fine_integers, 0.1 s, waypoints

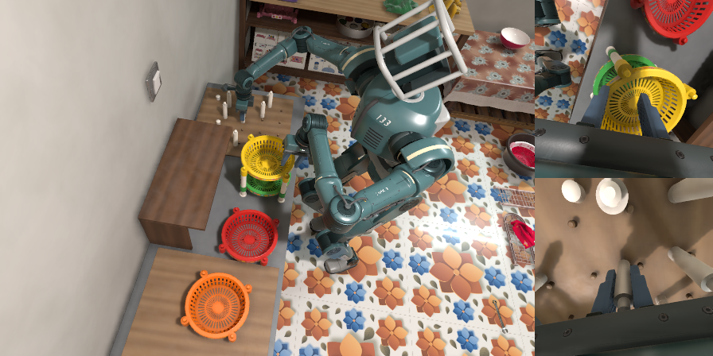R 448 -399 48, -1 -1 -100, -37 -93 1, 19. L 374 8 220, 23 -5 -97, 95 -20 24, 40. Base. Camera 714 675 1219, -20 -52 -83, -96 25 8
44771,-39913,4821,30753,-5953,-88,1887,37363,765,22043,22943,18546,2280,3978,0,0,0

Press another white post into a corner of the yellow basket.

44769,-39927,4947,30756,-5961,54,0,39957,5096,22054,22747,18827,2385,3978,-35,9,4
